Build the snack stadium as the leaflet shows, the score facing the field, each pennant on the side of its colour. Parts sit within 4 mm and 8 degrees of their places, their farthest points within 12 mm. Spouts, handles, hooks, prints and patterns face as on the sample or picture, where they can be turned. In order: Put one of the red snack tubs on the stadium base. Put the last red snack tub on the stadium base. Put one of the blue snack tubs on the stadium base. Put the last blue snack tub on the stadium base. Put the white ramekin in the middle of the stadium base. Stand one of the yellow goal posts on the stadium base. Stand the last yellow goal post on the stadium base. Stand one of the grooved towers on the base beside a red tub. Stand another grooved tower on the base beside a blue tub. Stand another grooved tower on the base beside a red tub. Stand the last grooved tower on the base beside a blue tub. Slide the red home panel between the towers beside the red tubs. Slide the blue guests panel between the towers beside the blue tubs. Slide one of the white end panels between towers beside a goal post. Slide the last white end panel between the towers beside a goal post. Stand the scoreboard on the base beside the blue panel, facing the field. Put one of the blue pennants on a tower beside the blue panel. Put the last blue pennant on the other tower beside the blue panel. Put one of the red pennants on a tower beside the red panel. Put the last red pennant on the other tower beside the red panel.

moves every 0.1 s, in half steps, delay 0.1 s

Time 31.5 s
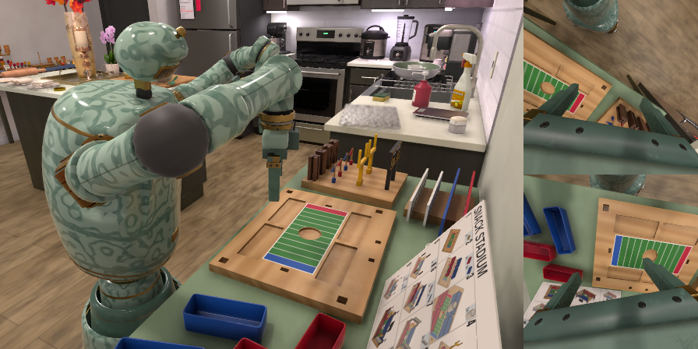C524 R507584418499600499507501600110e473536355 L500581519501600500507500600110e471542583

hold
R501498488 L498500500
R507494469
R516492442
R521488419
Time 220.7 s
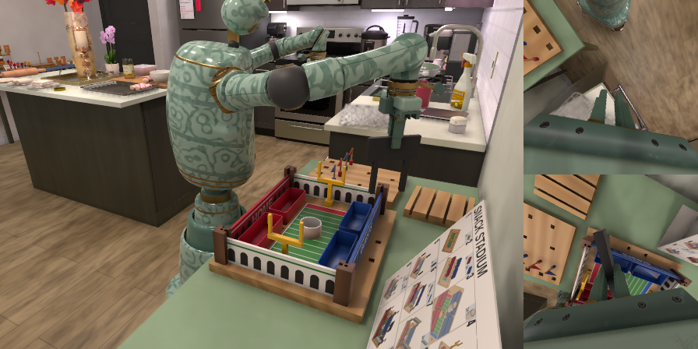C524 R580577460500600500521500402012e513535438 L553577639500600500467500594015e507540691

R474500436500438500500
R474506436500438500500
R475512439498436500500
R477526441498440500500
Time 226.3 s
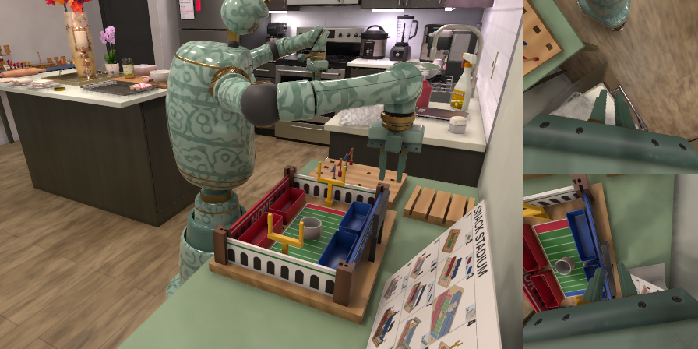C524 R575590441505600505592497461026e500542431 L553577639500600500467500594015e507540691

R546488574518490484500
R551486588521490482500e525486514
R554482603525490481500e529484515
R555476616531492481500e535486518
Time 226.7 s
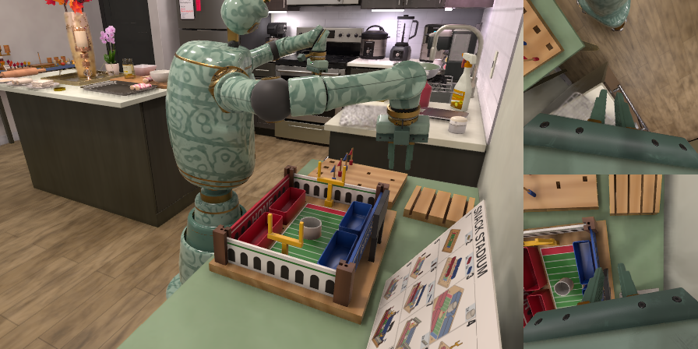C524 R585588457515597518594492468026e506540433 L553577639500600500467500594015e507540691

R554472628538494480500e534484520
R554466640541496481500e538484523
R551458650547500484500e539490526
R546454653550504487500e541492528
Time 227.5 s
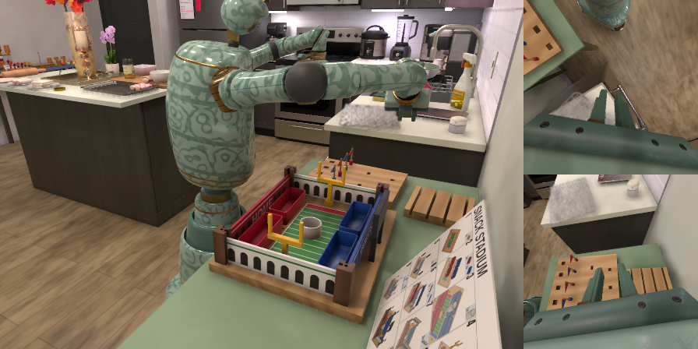C524 R607572517534563570591496459026e524534445 L553577639500600500467500594015e507540691

R539444632564530515500e545500543
R539454616562534523500e544502547
R542468600559540530500e542506549
R544484586555544537500e543512553
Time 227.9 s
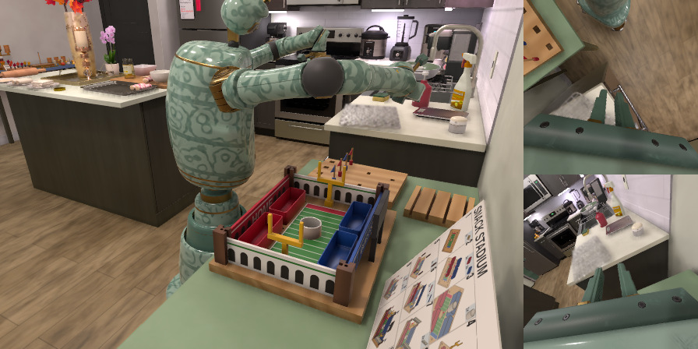C524 R616561546546533583579528446026e534533455 L553577639500600500467500594015e507540691

R541500571552548543500e537512552
R536516556548552548500e535510553
R530532538545554556500e531514550
R524542520544556559500
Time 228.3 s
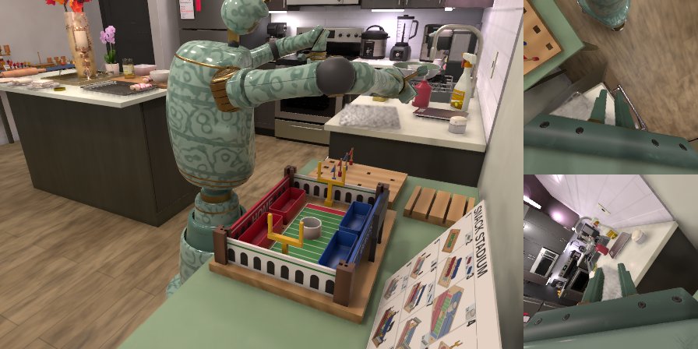C524 R625561562566520573543569442026e543535467 L553577639500600500467500594015e507540691

R515548506543560563500
R503548495542560565500
R491550488540560567500e512502529
R479550483538560566500e510502527
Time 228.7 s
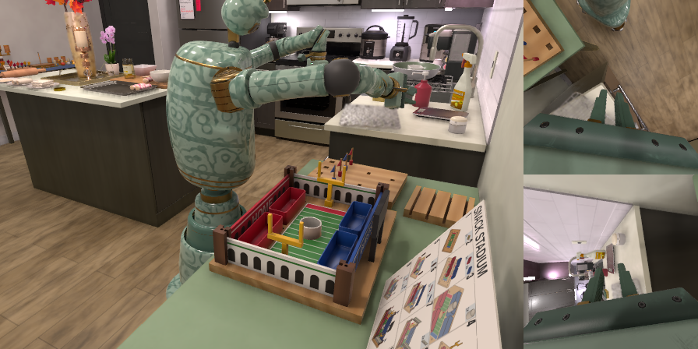C524 R629571564580535549482591463026e547537476 L553577639500600500467500594015e507540691

R465546482534558564500e508502520
R453544483531556563500e506500518
R442542486525552561500e506502518
R432536490519548558500e505500515
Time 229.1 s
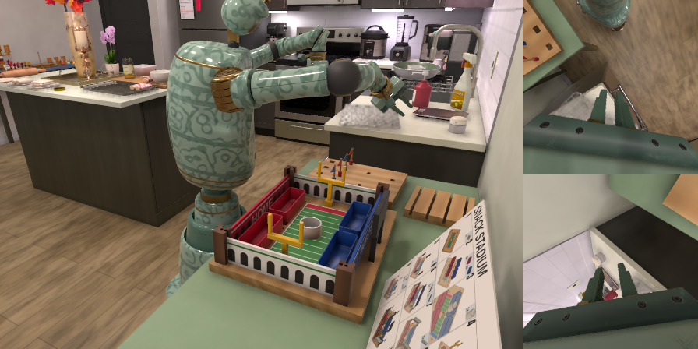C524 R622581560573563527433574506026e549537480 L553577639500600500467500594015e507540691

R426532493514546555500e506498520
R423524494509540551500e503498513
R421516496505534548500e503498513
R422510498502530544500e503498513
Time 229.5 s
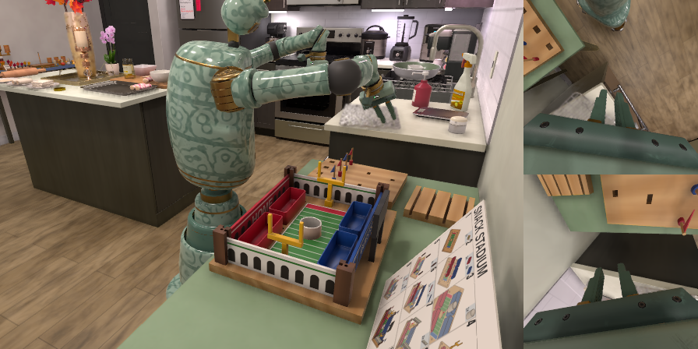C524 R606588558549586514417541539026e550537483 L553577639500600500467500594015e507540691

R426504499499526539500e503498513
R433500499498522536500e503500513
R439496498497518532500e503500513
R443494497496516528500e502500509
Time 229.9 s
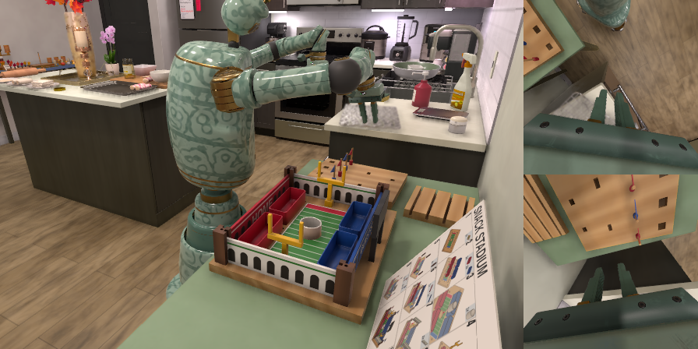C524 R591589558524597507419516556026e551537486 L553577639500600500467500594015e507540691

R451494497495512523500e502500509
R460492497495508519500e502500509
R468490497496506516500e501500504
R474492498497506512500e501500504
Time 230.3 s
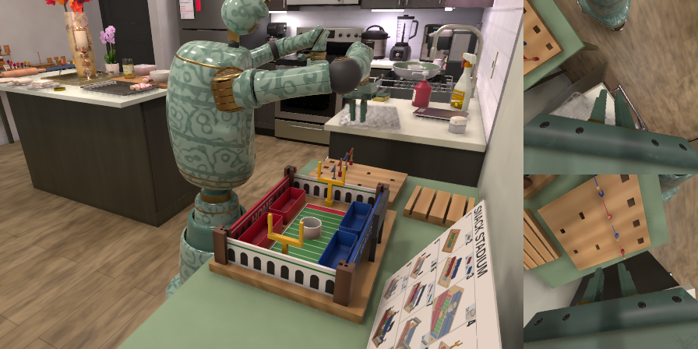C524 R580588557507600502422504563026e551537488 L553577639500600500467500594015e507540691

R482494500498504510500e501502504
R488498499e501500504
hold
hold
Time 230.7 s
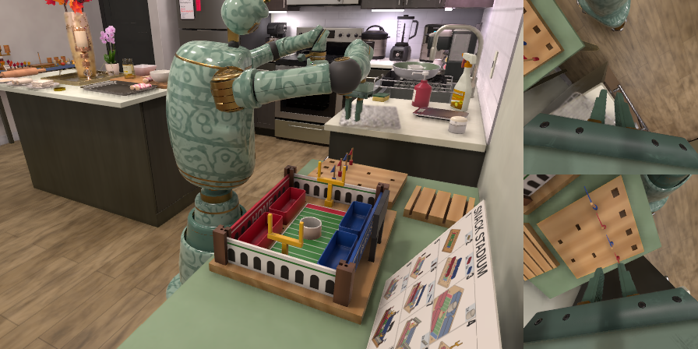C524 R576587557500600500424500565026e551537488 L553577639500600500467500594015e507540691

R498514500500500500505
R496532501
R496556501
R495574503
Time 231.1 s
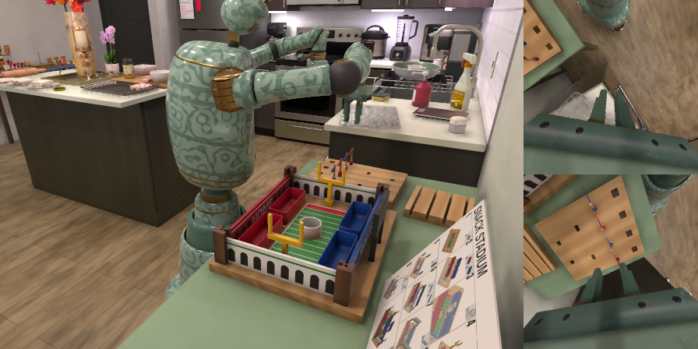C524 R575591557500600500424500565031e552539488 L553577639500600500467500594015e507540691

R493588503
R493594503
R494586501500500500500
R496568501
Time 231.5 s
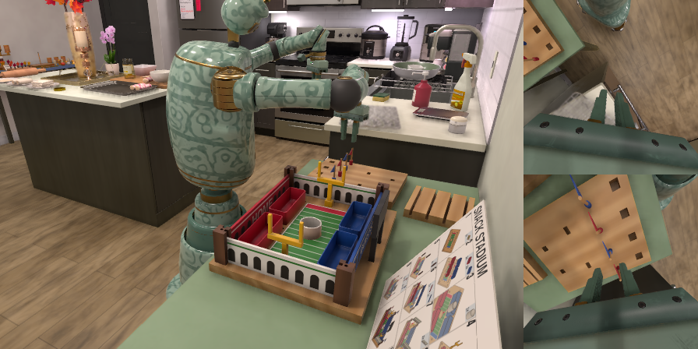C524 R574609558500600500424500565031e552551488 L553577639500600500467500594015e507540691

R498552501
R498536500
R498518500
R500504500
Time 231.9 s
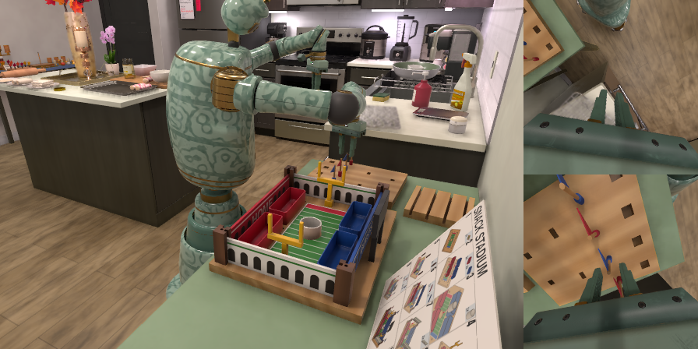C524 R573621558500600500424500565031e552559488 L553577639500600500467500594015e507540691

hold
hold
R501516496498502500500
R503534495
R503546497
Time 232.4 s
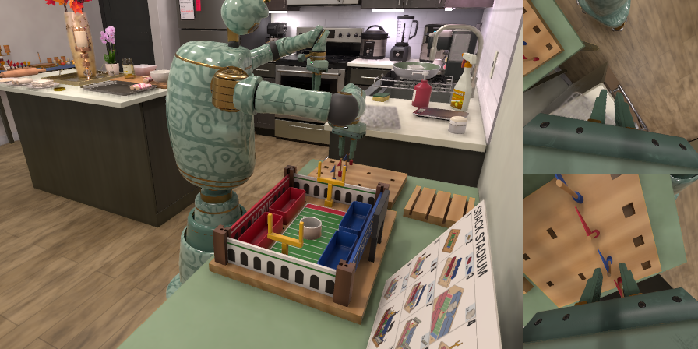C524 R574623557500600500425500566031e552560489 L553577639500600500467500594015e507540691

R500548500e495540505
R500540500500500500500
R500528498
R500512498
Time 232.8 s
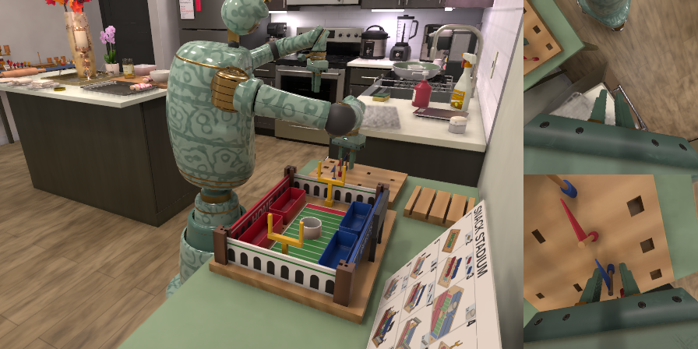C524 R574633557499600499425500566031e551567489 L553577639500600500467500594015e507540691

hold
hold
R498500500500500500469
hold
hold
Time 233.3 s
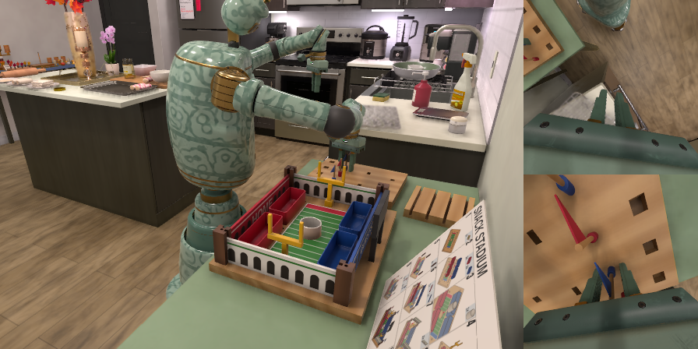C524 R574635557500600499425500566031e551568489 L553577639500600500467500594015e507540691

R500498500
R500490500
R500474500
R498458500
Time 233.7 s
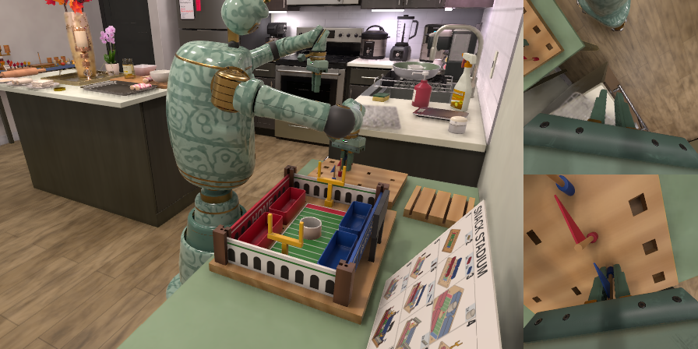C524 R574634557500600499425500566012e551568489 L553577639500600500467500594015e507540691

R498448500
R503446480
R509448443500498500500
R512454412
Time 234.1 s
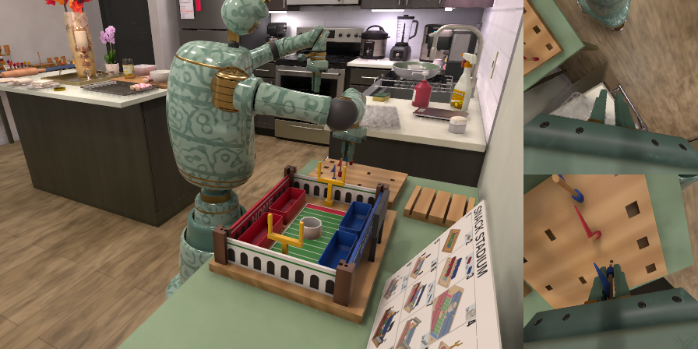C524 R575624556500600499425501566012e552562487 L553577639500600500467500594015e507540691

R513460398500498502500
R515462393500496500500
R515466393
R515466391500498500500
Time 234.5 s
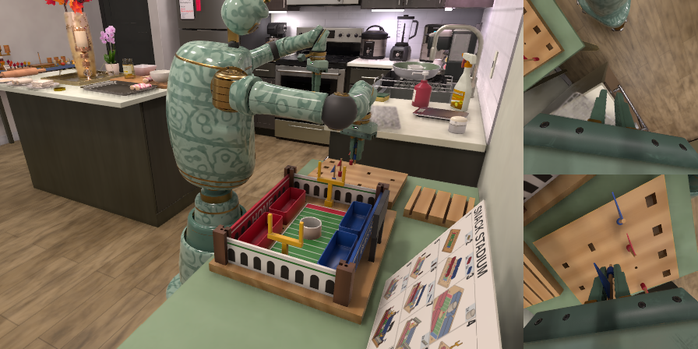C524 R578615535500600500423500564012e546556470 L553577639500600500467500594015e507540691

R517464391500498502500
R517464391498496500500
R517464391498496500500
R514466395
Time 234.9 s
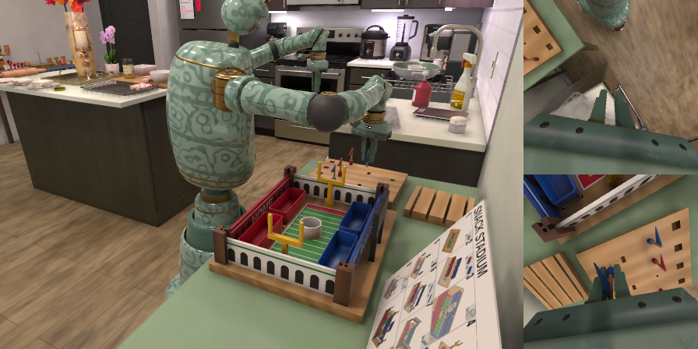C524 R581608511500600500422500562012e536553454 L553577639500600500467500594015e507540691

R514466395500498500500
R514476405
R512498423498498500500
R508518448498498500500
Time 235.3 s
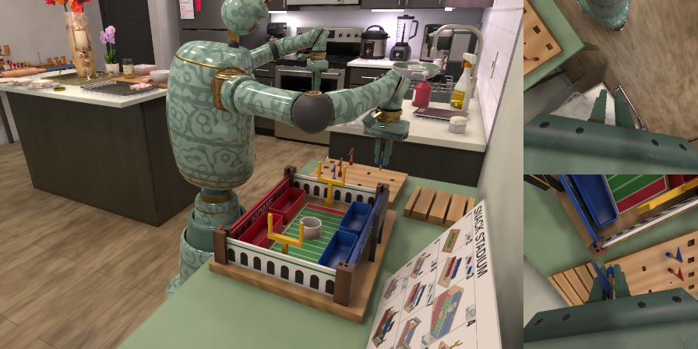C524 R585601489500600501421499561012e527551445 L553577639500600500467500594015e507540691

R504530476
R501528494
hold
hold
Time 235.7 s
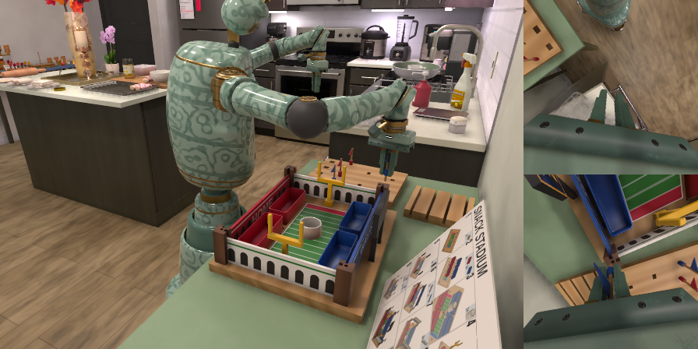C524 R586606482500600500420500560012e524553443 L553577639500600500467500594015e507540691

hold
hold
R495504503498498500500
R493508504496498501500
R493510504
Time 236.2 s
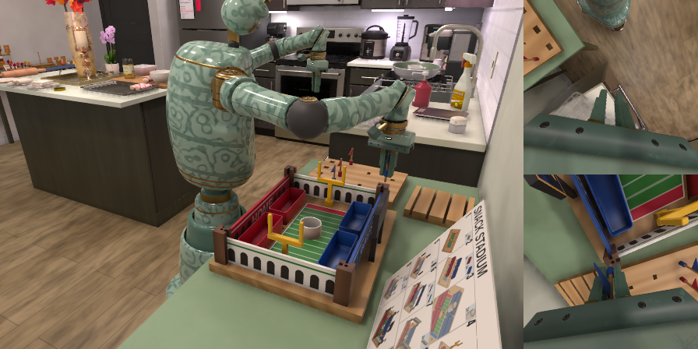C524 R586607482500600500420500560012e524553443 L553577639500600500467500594015e507540691

R498508501
R500508500
R500508500
R498510500
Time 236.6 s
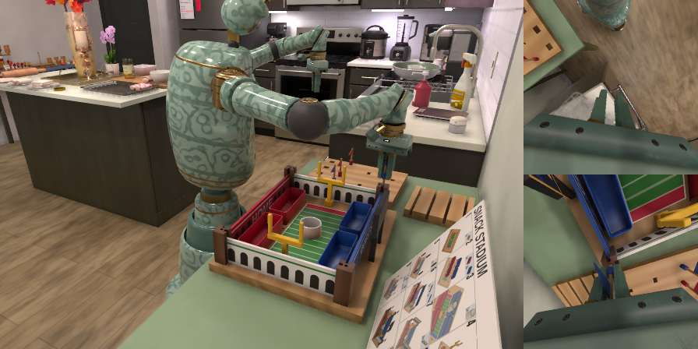C524 R585609483499600498420500560012e525554443 L553577639500600500467500594015e507540691

R498512500
R498516500
R500518500
R500518500
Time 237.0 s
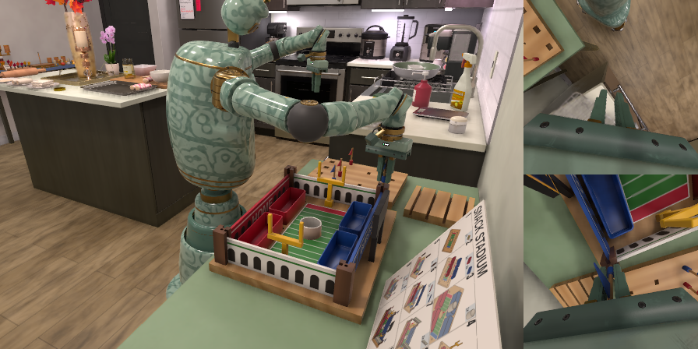C524 R585612483499600498420500560012e525555443 L553577639500600500467500594015e507540691

R500514500
R500508500
hold
hold
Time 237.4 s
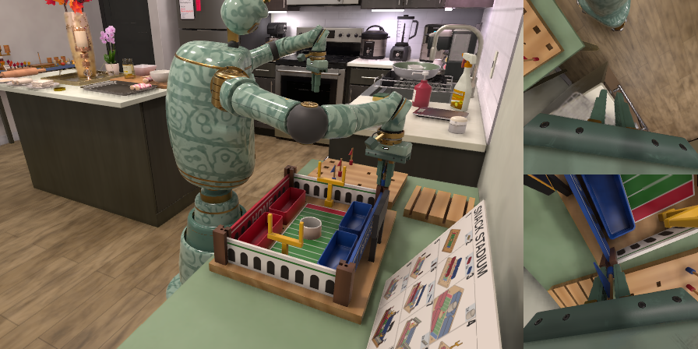C524 R585614483500600498420501560012e525556444 L553577639500600500467500594015e507540691

R498504500
R498500500500500500515
hold
hold
hold
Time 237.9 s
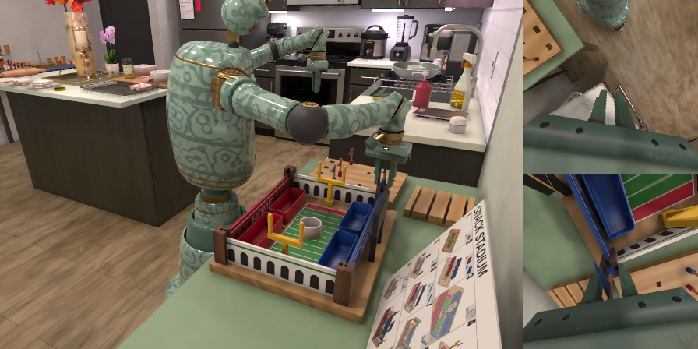C524 R585614483499600498420500560027e525556444 L553577639500600500467500594015e507540691

R500494500
R500480500
R498462501
R498450501
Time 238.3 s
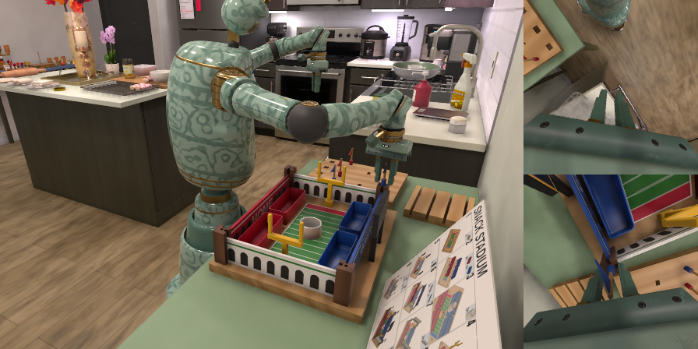C524 R585612483499600498420500560027e525556443 L553577639500600500467500594015e507540691

R498444500
R498444500
R498442501
R493444511
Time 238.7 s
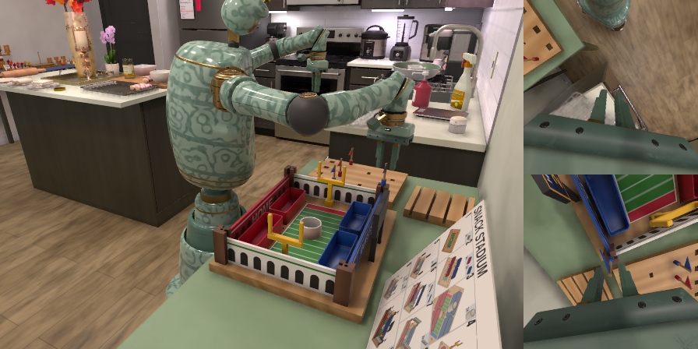C524 R585600483500600498420501560027e525551443 L553577639500600500467500594015e507540691

R486452525500500500504
R469488554500502500500
R452526581502504500500
R447542594502504500500
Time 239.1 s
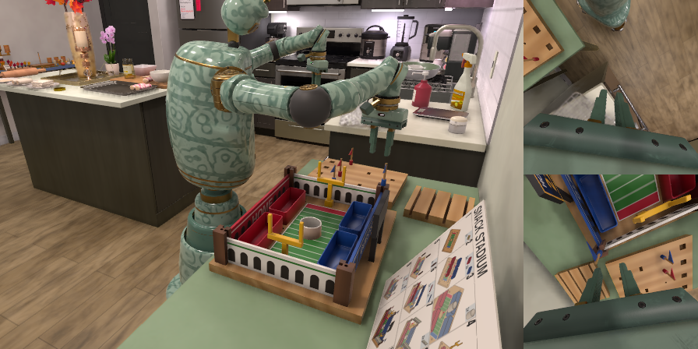C524 R580594492500600498420501561031e526547444 L553577639500600500467500594015e507540691

R447544596502504500500
R444544598502504500500
R445544596502504500500
R447544594502504500500
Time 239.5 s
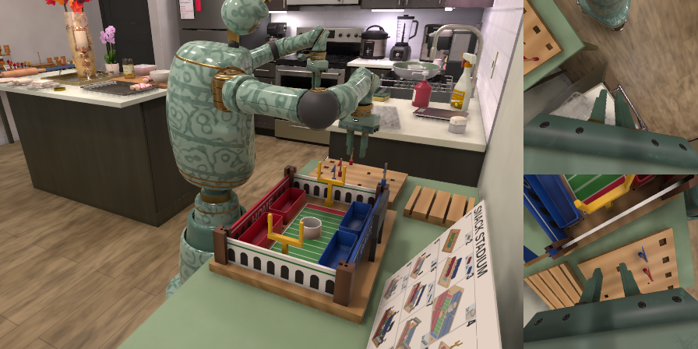C524 R569603512500600499422501563031e531549449 L553577639500600500467500594015e507540691

R448548591502504500500
R459554569502504500500
R473558543
R487554522
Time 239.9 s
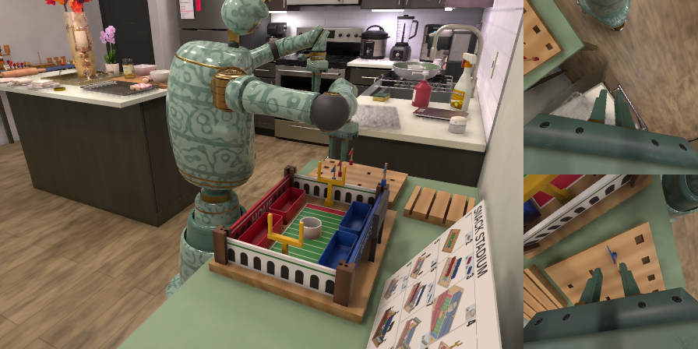C524 R559614529500600499424501565031e539554459 L553577639500600500467500594015e507540691

R496544507502500500500
R500522500
R500506500
hold
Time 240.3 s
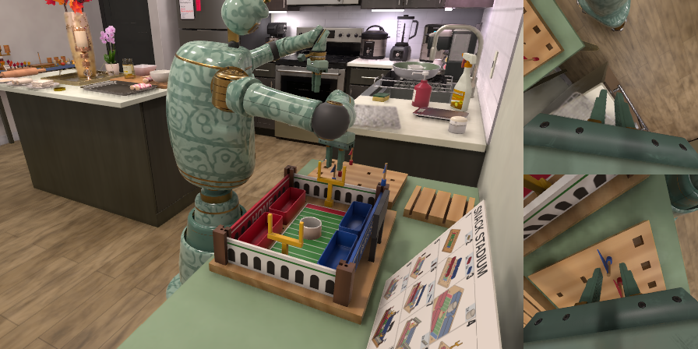C524 R558622531500600500424500565031e540560461 L553577639500600500467500594015e507540691

hold
R501516496
R503534495498502500500
R503546497
R500548498
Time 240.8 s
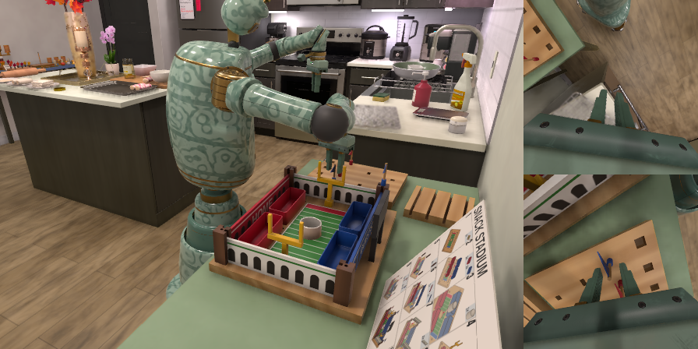C524 R558626530500600500425500566031e540562461 L553577639500600500467500594015e507540691

R498540500
R498526500500500500469
R500512500
hold
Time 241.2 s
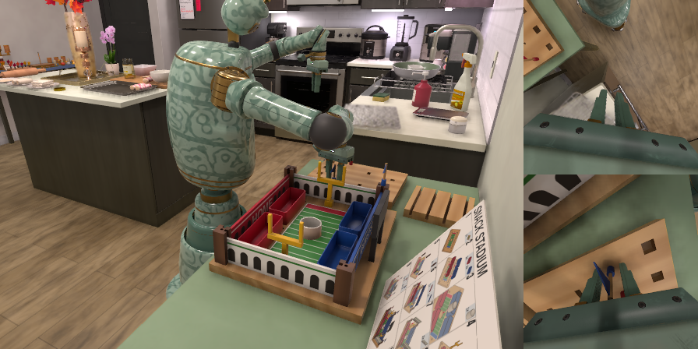C524 R559634530500600499425500566024e539567462 L553577639500600500467500594015e507540691

hold
R498498500
R498484500
R500464500
R500448500
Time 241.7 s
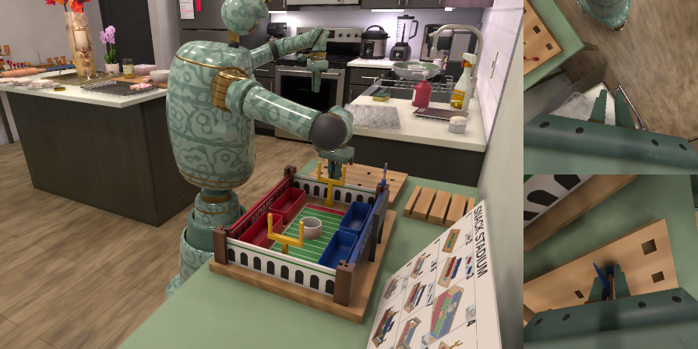C524 R559634530500600499425500566012e539566461 L553577639500600500467500594015e507540691

R498436500
R498416500
R498400500
R496392489
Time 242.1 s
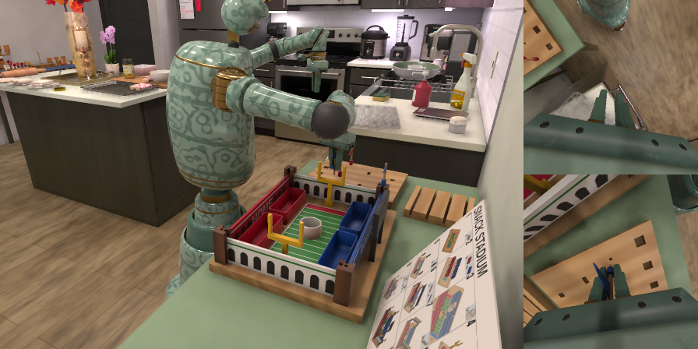C524 R559619530500600499425501566012e540558460 L553577639500600500467500594015e507540691

R494396474
R491412442500498502500
R489436413
R486464392500498500500
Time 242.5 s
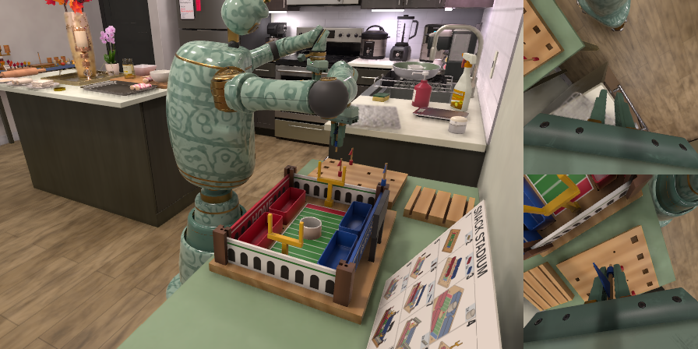C524 R558598524500600499425501566012e536544455 L553577639500600500467500594015e507540691

R485484381500498500500
R486494377
R485496379498498500500
R485496379
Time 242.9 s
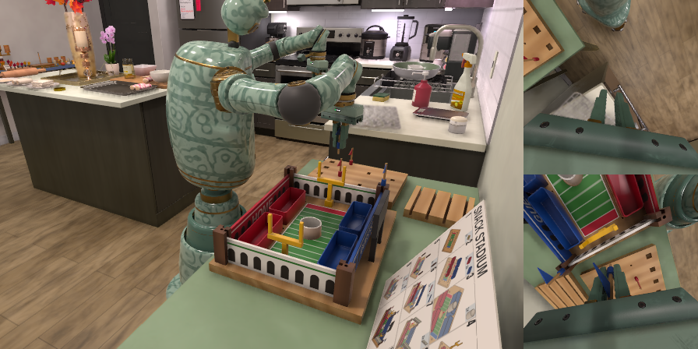C524 R555593500500600500424500565012e517545438 L553577639500600500467500594015e507540691

R484496377
R484496375498498501500
R484496375
R486498377498498500500
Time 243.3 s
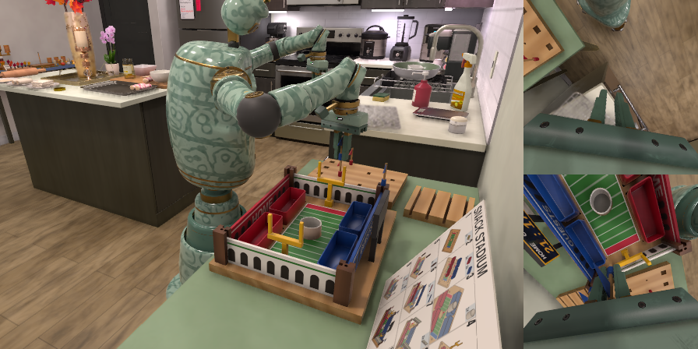C524 R552592474500600500423500564012e496548429 L553577639500600500467500594015e507540691

R486498377
R484496377498498500500
R484496375
R484496375
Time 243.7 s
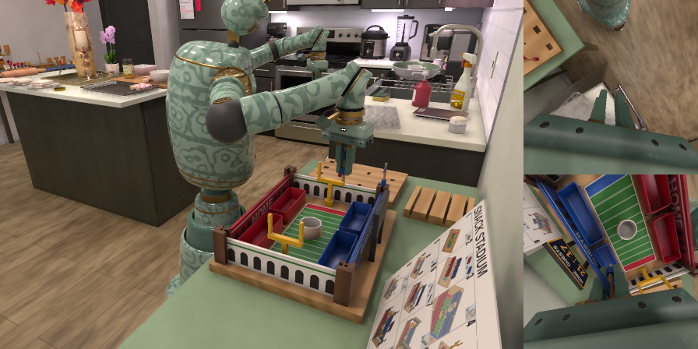C524 R549591448500600501422500562012e481550426 L553577639500600500467500594015e507540691

R484496377498498500500
R482496375e484508498
R482498375e496508499
R486502377e509504498
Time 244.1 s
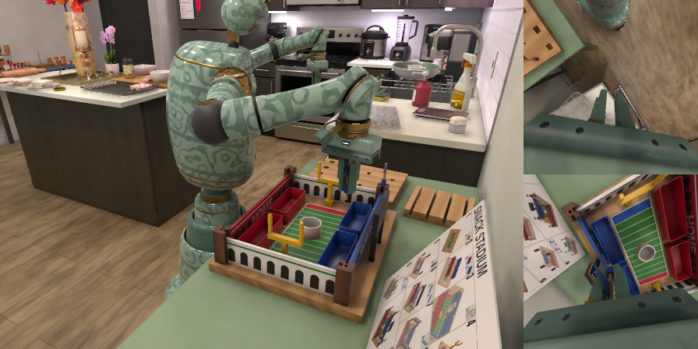C524 R546590422500600501421499561012e475551426 L553577639500600500467500594015e507540691

R486506384498498500500
R486522402
R488540427
R492554453496500501500
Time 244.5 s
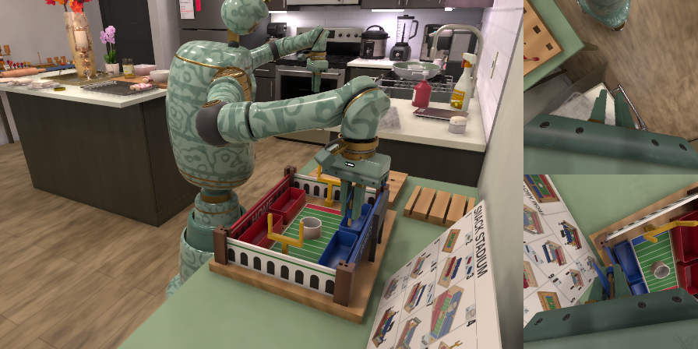C524 R543592398500600502420499561012e477551426 L553577639500600500467500594015e507540691

R495560470
R498552483
R497542493
R499524498
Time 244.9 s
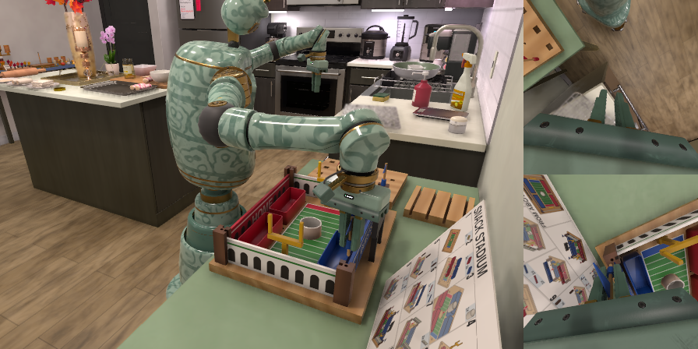C524 R542603391500600501420499560012e478552426 L553577639500600500467500594015e507540691

hold
hold
hold
R497502505498500501500
